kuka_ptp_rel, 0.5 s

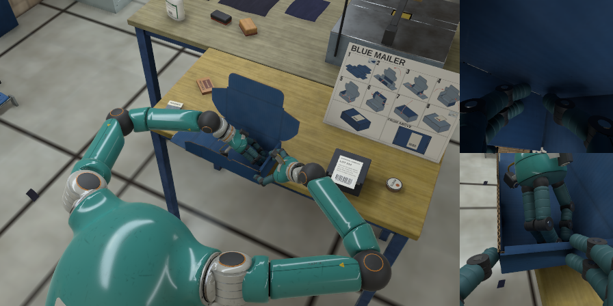R joints 94 87 -57 119 109 -38 51, 533 -105 868, 29 74 -61, 95 -15 27, 74, tips 0 -49 145, 12 44 148, -12 40 146. L joints 101 52 -60 101 -103 47 111, 594 -62 826, 32 -70 -64, 81 55 -19, 16, tips 0 15 145, 12 -14 146, -12 -21 149. Torso joints 301. Base. Camera -269 -467 1976, 55 34 -77, 52 -86 -1

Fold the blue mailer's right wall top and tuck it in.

R: PTP_REL {A1 -0.15, A2 0.08, A3 0.28, A4 0.05, A5 0.73, A6 -0.38, A7 -0.77}
R: GRIP(70.2)
R: SET_thumb({thumb_x 0.0, thumb_y 1.7, thumb_z 1.0})
R: SET_index({index_x 0.0, index_y 0.9, index_z 0.0})
R: SET_middle({middle_x 0.0, middle_y 6.6, middle_z -0.1})
L: PTP_REL {A1 -0.15, A2 0.25, A3 0.00, A4 0.95, A5 -1.21, A6 0.10, A7 1.66}
L: GRIP(19.3)
L: SET_middle({middle_x 0.0, middle_y 6.5, middle_z -1.3})
